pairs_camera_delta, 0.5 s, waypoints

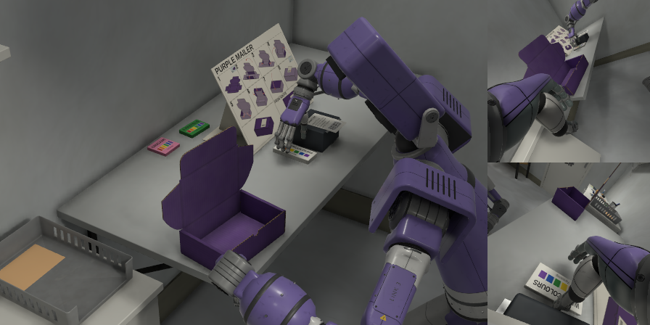R 159 -64 2346, 0 85 53, -58 43 -69, 86, tips 15 -4 124, 21 97 126, 4 97 125, -12 98 122. L -14 282 1644, 0 73 68, 5 68 -73, 30, tips 15 -24 124, 21 -70 125, 4 -70 125, -13 -70 121. Base. Camera 1273, 0 -84 -54

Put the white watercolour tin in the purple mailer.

R: position x=+0 y=+31 z=+20 rotation rx=+0.1 ry=+0.0 rz=+0.0 grip=-1 thumb thumb_x=+0 thumb_y=+0 thumb_z=+0 index index_x=+0 index_y=+0 index_z=+0 middle middle_x=+0 middle_y=+0 middle_z=+0 ring ring_x=+0 ring_y=+0 ring_z=+0 | L: position x=+0 y=-1 z=+0 grip=-1 thumb thumb_x=+0 thumb_y=+0 thumb_z=+0 index index_x=+0 index_y=+1 index_z=+0 middle middle_x=+0 middle_y=+0 middle_z=+0 ring ring_x=+0 ring_y=+0 ring_z=+0 | base forward=+0 left=+0 turn_left=+0.0
